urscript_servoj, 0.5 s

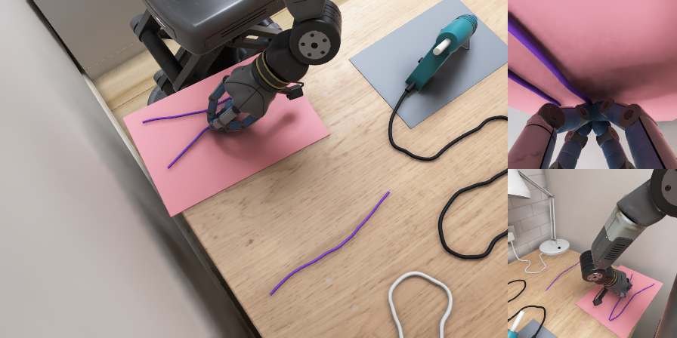R joints -91 38 111 -48 57 99, 158 322 902, 63 -19 -75, 72 52 47, 0, tips 0 -5 122, 6 0 122, 0 5 125, -6 0 125. Torso joints 224. Camera 271 598 1515, -18 -26 -95, -82 57 0
servoj([-1.5874, 0.6625, 1.9370, -0.8401, 0.9982, 1.7352])
rq_move(255)
set_thumb([0.000, -0.005, 0.122])
set_index([0.006, 0.000, 0.122])
set_middle([0.000, 0.005, 0.125])
set_ring([-0.006, 0.000, 0.125])
set_torso([0.224])

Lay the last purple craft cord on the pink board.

servoj([-1.5772, 0.6283, 1.9429, -0.8332, 1.0132, 1.7062])
rq_move(200)
set_thumb([0.000, -0.020, 0.123])
set_index([0.020, 0.000, 0.123])
set_middle([0.000, 0.019, 0.123])
set_ring([-0.019, 0.000, 0.123])
